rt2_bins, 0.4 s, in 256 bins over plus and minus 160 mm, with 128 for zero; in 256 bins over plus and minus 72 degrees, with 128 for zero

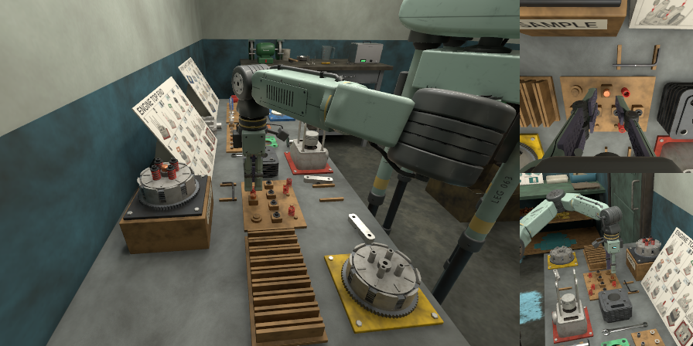R 547 -304 83, 0 0 -100, -59 -81 0, 30. Base. Camera 903 116 431, -58 -64 -51, -75 67 1

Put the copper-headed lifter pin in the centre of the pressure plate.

0 128 128 103 128 128 128 191 128 128 128
